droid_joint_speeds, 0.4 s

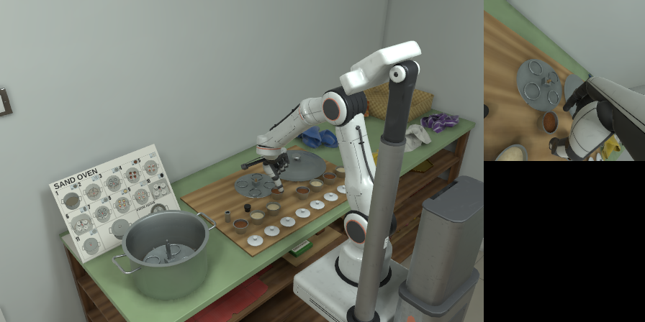R joints 3 17 118 -74 41 62, 597 -146 89, -18 -28 -94, 86 -51 -1, 45, tips 22 21 176, 21 112 178, 9 61 106, -14 57 94, -31 56 84. Torso joints 470. Base. Camera -504 925 1110, 67 -54 -51, -64 -77 -2

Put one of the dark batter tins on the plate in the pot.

[0.00, 0.01, -0.01, 0.00, 0.00, -0.01, 0.67, 0.000, 0.000, 0.000, 0.000, 0.000, 0.000, 0.000, 0.000, 0.000, 0.000, 0.000, 0.000, 0.000, 0.000, 0.000, 0.000, 0.000, 0.000, 0.000]
